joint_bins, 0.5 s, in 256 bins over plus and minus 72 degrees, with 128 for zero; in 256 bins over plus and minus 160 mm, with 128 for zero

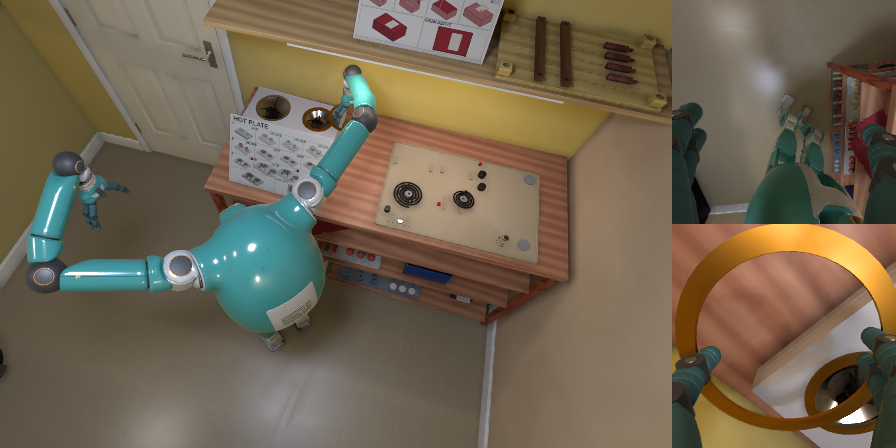R joints 107 98 -123 60 -60 76 67, 377 -681 993, 0 0 -100, 4 100 0, 116, tips 0 -63 147, 12 70 147, -12 70 147. L joints 113 91 -70 109 -60 109 -14, 358 320 1198, 0 0 -100, 47 -88 0, 126, tips 0 75 145, 12 -74 147, -12 -74 147. Torso joints 480. Base. Camera -559 133 2313, 36 -30 -89, -59 -81 3

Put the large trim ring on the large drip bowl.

127 124 129 125 130 128 129 255 128 126 127 128 128 128 128 128 128 128 128 128 128 128 128 128 255 128 128 128 128 128 128 128 128 128 128 128 128 128
